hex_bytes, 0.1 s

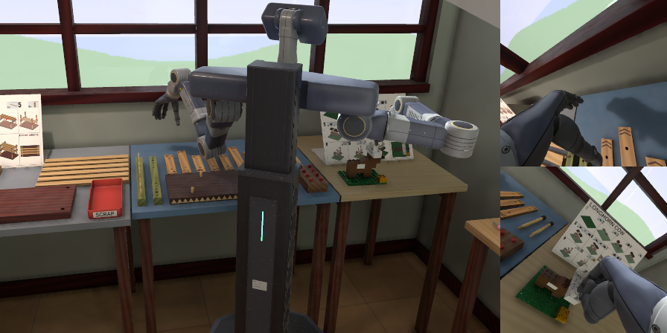R 509 635 1752, -3 99 14, -20 -14 97, 0, tips 22 44 80, 17 48 124, 6 43 74, -10 40 66, -22 39 60. L -323 637 1974, 0 100 0, 68 0 -73, 96, tips 15 12 123, 21 -106 124, 4 -106 125, -13 -107 122, -28 -104 102. Base. Camera 804, 1 39 92, 100 -3 0

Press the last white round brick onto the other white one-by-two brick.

80680B7F5800800800FFF80080080080282C808800800800800800800800800800800800800800800800000800800800800800800800800800800800800800800800800800800
